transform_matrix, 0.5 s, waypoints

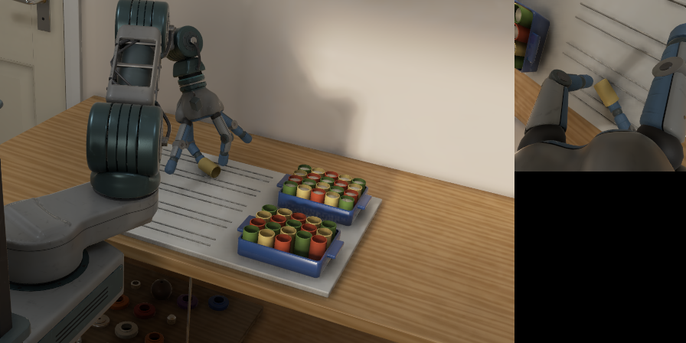R 637 -36 49, -13 -40 -91, 29 86 -42, 41, tips 0 -30 157, 124 0 138, 0 30 158, -124 0 138. Base. Camera -736 -620 764, 85 29 -44, 37 -93 9
matrix: -0.947 0.292 -0.134 0.637 0.322 0.858 -0.400 -0.036 -0.002 -0.422 -0.906 0.049; gripper: 0.041; thumb: 0.000 -0.030 0.157; index: 0.124 0.000 0.138; middle: 0.000 0.030 0.158; ring: -0.124 0.000 0.138
base: 0.000 0.000 0.000

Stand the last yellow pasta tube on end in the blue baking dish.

matrix: -0.947 0.292 -0.135 0.634 0.322 0.858 -0.400 -0.034 -0.001 -0.422 -0.907 0.053; gripper: 0.024; thumb: 0.000 -0.021 0.157; index: 0.123 0.000 0.138; middle: 0.000 0.021 0.158
